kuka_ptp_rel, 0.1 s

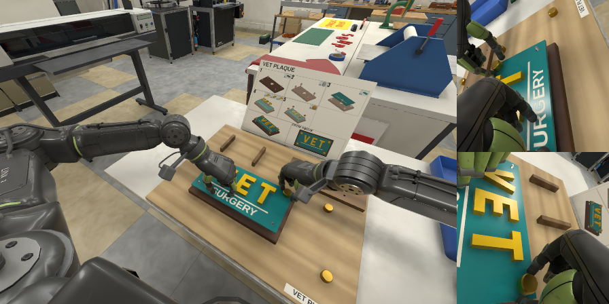R joints 86 33 -94 113 62 -54 37, 441 -4 73, 1 0 -100, 63 77 1, 16, tips 15 25 124, 16 68 126, 7 45 75, -10 41 67, -22 40 61. L joints 70 68 -77 123 98 -56 -31, 364 173 71, 1 0 -100, -19 98 -1, 20, tips 15 -22 124, 15 -71 125, 6 -43 74, -10 -40 66, -21 -39 59. Torso joints 408. Base. Camera 94 32 531, 65 29 -70, 40 -92 0

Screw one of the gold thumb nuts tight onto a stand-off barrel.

R: GRIP(9.6)
R: SET_thumb({thumb_x -4.4, thumb_y 3.1, thumb_z 0.0})
R: SET_index({index_x 4.5, index_y -3.0, index_z 0.1})
L: GRIP(4.9)
L: SET_thumb({thumb_x 1.0, thumb_y -1.2, thumb_z 0.2})
